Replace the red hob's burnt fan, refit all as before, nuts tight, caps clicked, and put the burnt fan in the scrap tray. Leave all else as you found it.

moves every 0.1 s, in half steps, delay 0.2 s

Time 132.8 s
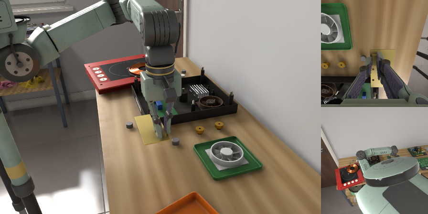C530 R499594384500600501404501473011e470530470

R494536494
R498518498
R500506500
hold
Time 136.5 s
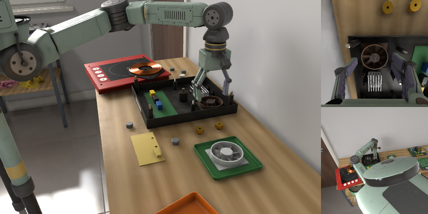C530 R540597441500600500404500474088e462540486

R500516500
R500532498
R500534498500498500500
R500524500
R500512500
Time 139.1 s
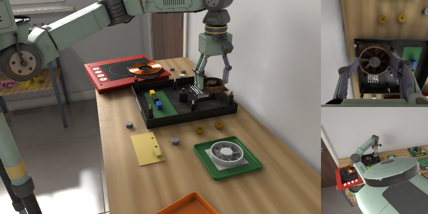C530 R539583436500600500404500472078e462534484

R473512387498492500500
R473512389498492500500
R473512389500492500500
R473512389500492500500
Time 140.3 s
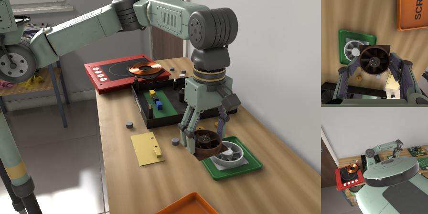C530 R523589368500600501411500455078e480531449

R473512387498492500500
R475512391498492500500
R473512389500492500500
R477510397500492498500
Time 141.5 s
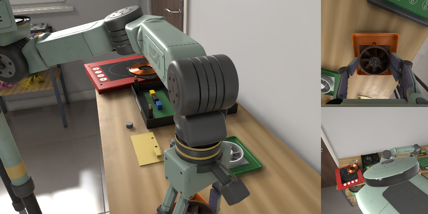C530 R513594322500600500417500445078e481536407

R498528500
R498538500
R500536500
R500526498
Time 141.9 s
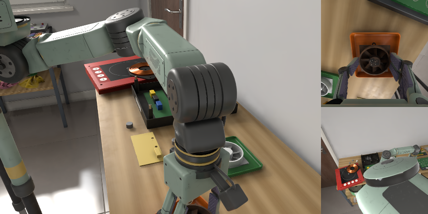C530 R513598322500600500417500445078e482537407

R500516500
R500508500
hold
hold
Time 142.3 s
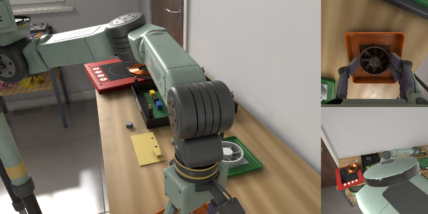C530 R513603322500600500417500445078e482540407

R500502500500500502510
R500502500500500500508
R500502500500500500500
hold
R500496500
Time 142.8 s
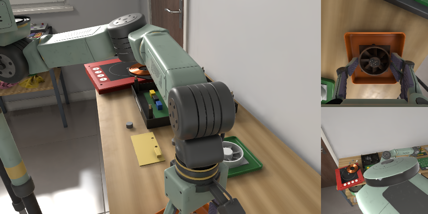C530 R513603322500600500417500445086e482540407

R500476500
R502456504500500500507
R515454530500504500500
R530466561500510500500
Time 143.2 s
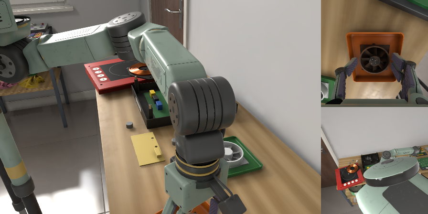C530 R513600322500600500417500445087e482539407

R543482587500514500500
R545494595500514500500
R549498599500514500500
R551500600502516502500
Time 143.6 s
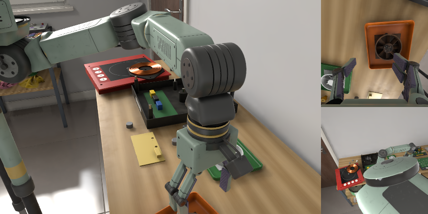C530 R519594335500600500413500451094e483535416

R549502599502516502500
R549504599500514500500
R549504601500514500500
R547504597500516500500
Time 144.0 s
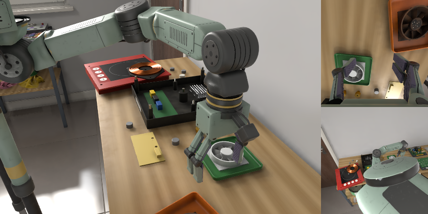C530 R529594356500600500408500461094e483536432

R538504575500512500500
R526504553502508500500
R515502528
hold
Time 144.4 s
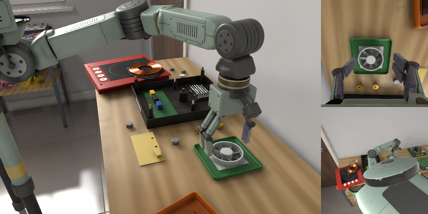C530 R538595374500600499405500470094e482537445

hold
hold
hold
R500518500
R502536498
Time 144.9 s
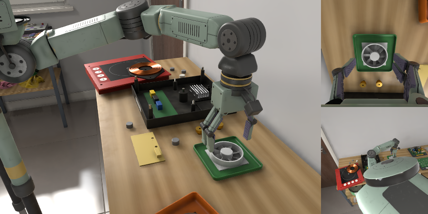C530 R539595377500600500404500471094e482537446

R502542498
R500532498
R498518500
hold
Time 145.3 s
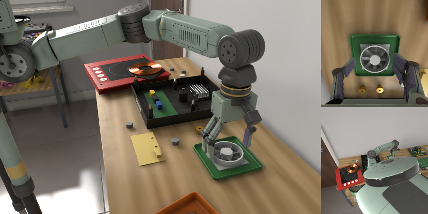C530 R540602376500600501404500471094e483540446

hold
R500500500498498500480
hold
R500500500500500500500
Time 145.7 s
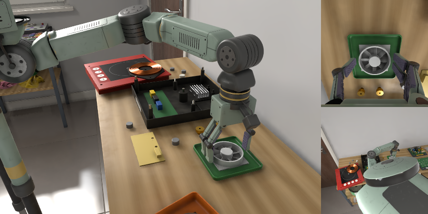C530 R539603376500600500404500471094e483541446

hold
hold
hold
hold
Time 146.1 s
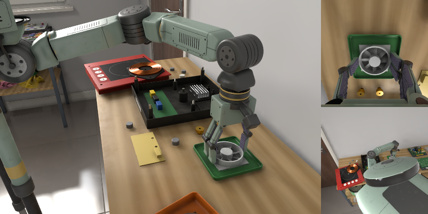C530 R539603376500600500404500471079e483541446

R500500500500500500494
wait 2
R500496502
R502476506
R501456518
R500452552
R501460590
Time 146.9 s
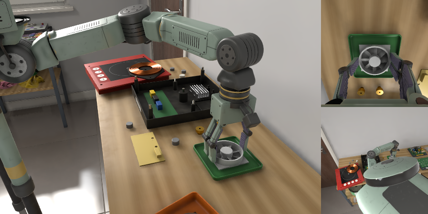C530 R540601377500600500404500471078e482540447

R503466608500502500500
R501468610
R501466612
R501466612
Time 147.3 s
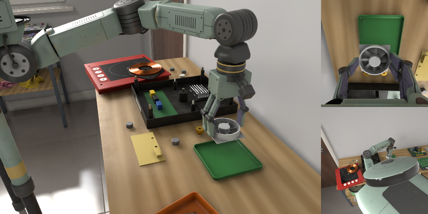C530 R540592392500600500404500471078e478535458

R503468612500502502500
R503470610
R503476610
R503482610
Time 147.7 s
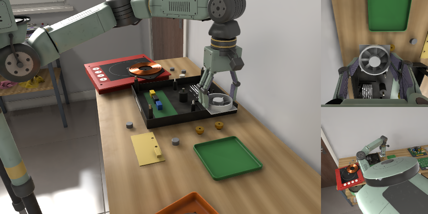C530 R540585416500600500404500472078e470532472

R501498586
R500514558
R501516526
hold
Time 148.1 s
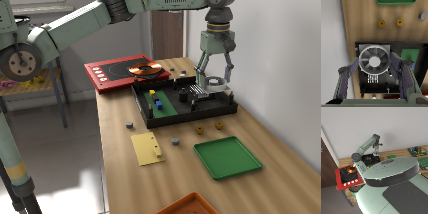C530 R540582437500600499404500472078e463532482

R500500500
hold
hold
hold
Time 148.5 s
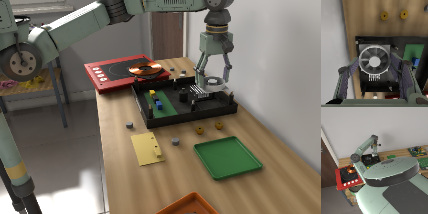C530 R540584441500600500404500472078e462533484

hold
R500518500
R500538502
R500556502500500498500
R500562502
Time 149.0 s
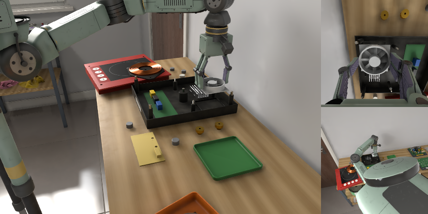C530 R540586441500600500404500472078e462533484

R500556500
R500544500
R500530500
R500520500
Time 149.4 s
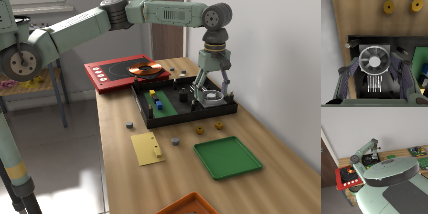C530 R541598441500600500404500472078e462539486

R500512500
R500510500
R500506502
hold
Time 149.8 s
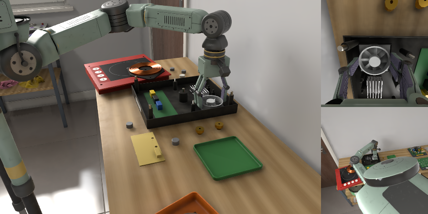C530 R540602441501600500404501473078e462541486

hold
R500504500500500500510
R500504500500500500508
hold
hold
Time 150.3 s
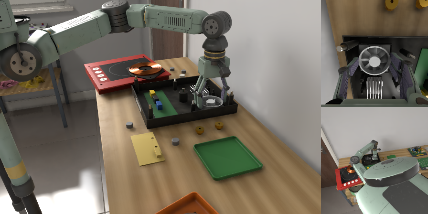C530 R540603441500600500404500472080e462541486

R500488500
R500466500
R494444492
R481428477
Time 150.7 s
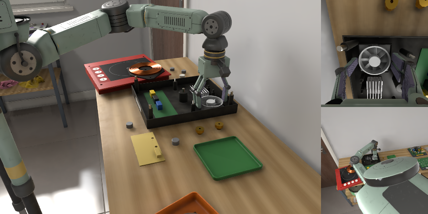C530 R540602441500600500404500472087e462541486

R465436455
R450462432
R442490420500502500460
R439504414500502500460
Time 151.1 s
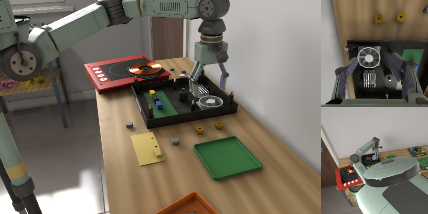C530 R535589434501600500404501472086e461534486

R437512414500500502460
R438518416500500502460
R438522418498500502460
R436522416498500502460
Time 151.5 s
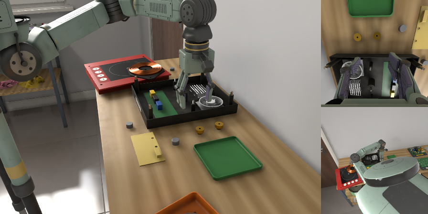C530 R522590417501600501404501473069e461532484

R438522416500500500467
R438520416500500500500
R438522418
R440522420
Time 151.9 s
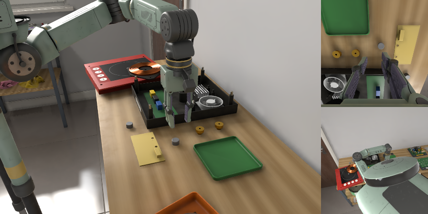C530 R510594399501600501404501473033e465531479

R448522428
R462520447
R477516471
hold
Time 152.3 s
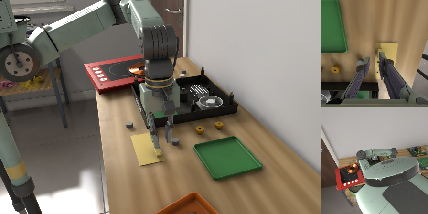C530 R498599383501600501404501473023e471530470

hold
hold
hold
R500500498
hold
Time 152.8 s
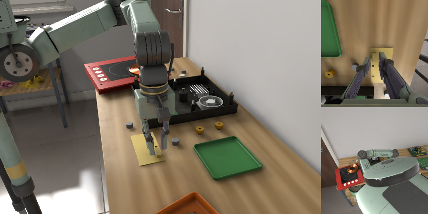C530 R496600381500600500404500473023e472531468

hold
hold
R500510500
R500520498
R500522498
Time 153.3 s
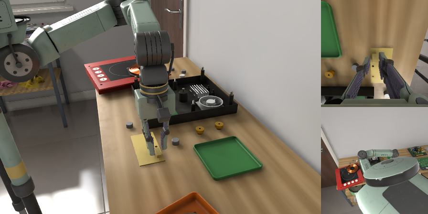C530 R496601381500600500404500473023e472531468

R500516500
R500508500
hold
hold
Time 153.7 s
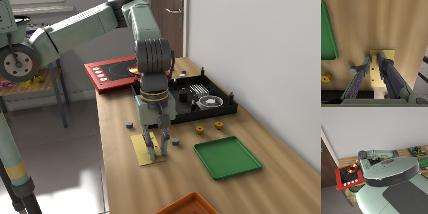C530 R496604381500600500404500473023e473532467

R500500500500500500484
hold
hold
hold
hold
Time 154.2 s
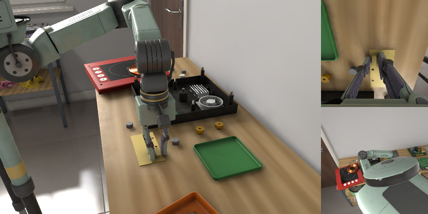C530 R496605380500600500404500473019e473533467

hold
hold
hold
hold
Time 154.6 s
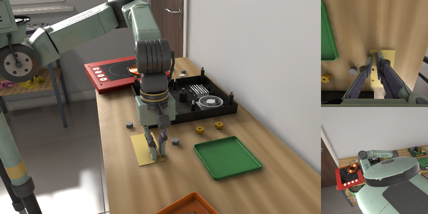C530 R496605381500600500404500473011e473533467

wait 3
R502488502
R504468506
R512442516e488484514
R521424531
R535416545
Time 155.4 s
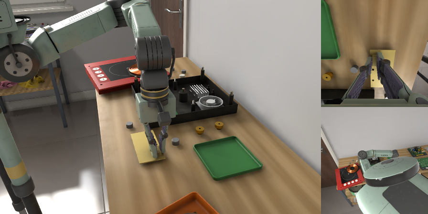C530 R496602381500600500404500473011e472531468

R540424553
R548444565
R556476578
R564500584
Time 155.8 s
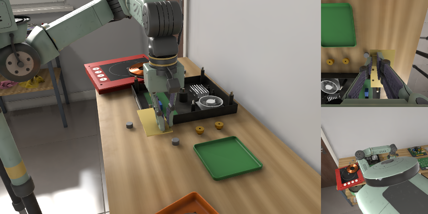C530 R503585389500600500404500473011e467527473

R565510586
R563512588
R563512588
R563514588
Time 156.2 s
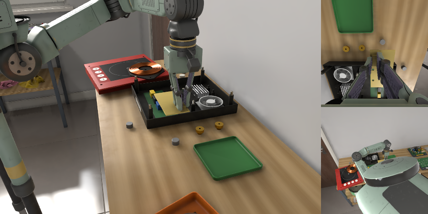C530 R515583406500600500404500473011e463529480

R565512588
R563512586
R563512586
R562520582
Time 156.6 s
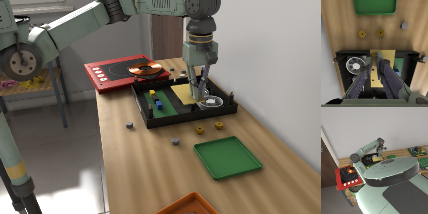C530 R528586425500600500404500473011e461532484

R560532580
R552538568
R537530547
R523518529
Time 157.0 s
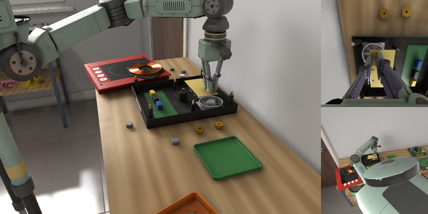C530 R541590443500600500404499473011e462537485

R510508510
hold
hold
hold
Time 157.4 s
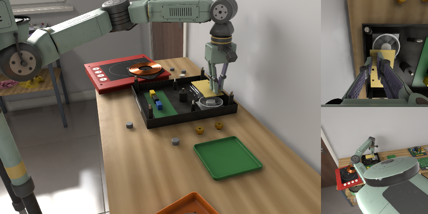C530 R547595450500600500404500473011e463540485

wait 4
R500500498
R500504496
R500508496
R500510500
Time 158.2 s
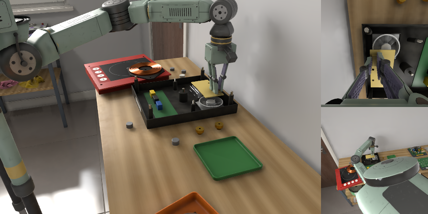C530 R547595449500600500404500473011e463540485

R500512502
R500512500
R500512500
R500508500
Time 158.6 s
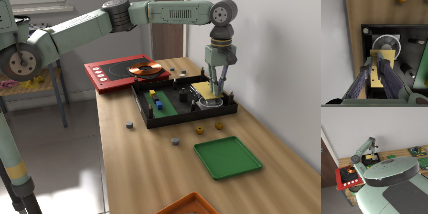C530 R547596449500600500404500473011e464541485

hold
R500502500
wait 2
R500502500498500502510
R500502500498500502509
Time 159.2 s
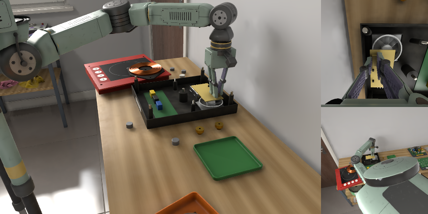C530 R547598449500600500404500473011e464541485

R500502500500500500500
hold
R500488500500500500503
R500464500
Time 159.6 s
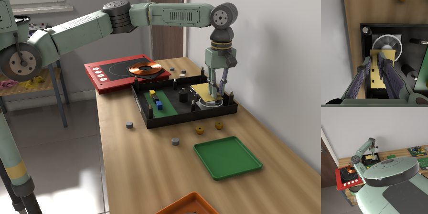C530 R547598449500600500404500473020e464542485

R484448512500500500531
R455448535
R430462556
R418476564
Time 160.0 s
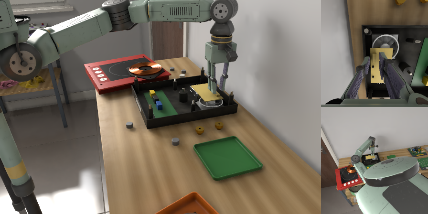C530 R546592450500600500404500473026e463539485

R412486565
R408490569
R410492569
R408496571
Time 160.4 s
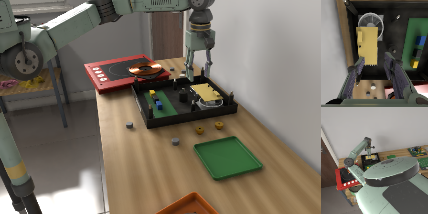C530 R529586462500600500404500473052e447534498

R410500569
R410504567
R410506567
R410506569
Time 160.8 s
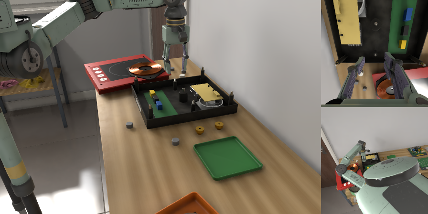C530 R510585477500600500404500473052e426534509

R410506569
R410506569500502500500
R412508567
R410508569500500502500
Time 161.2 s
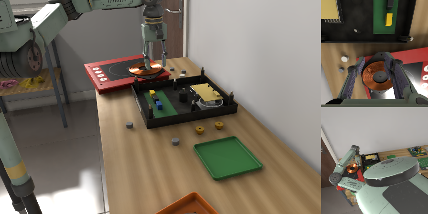C530 R491586491500600500404500473052e404536514

R424514556
R451526537
R475528519
hold
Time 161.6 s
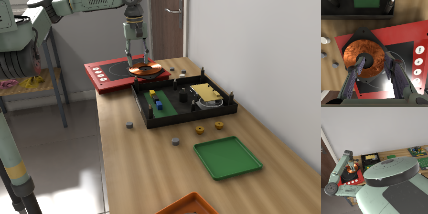C530 R474588504500600500404500473052e384539515

hold
hold
R500500500
hold
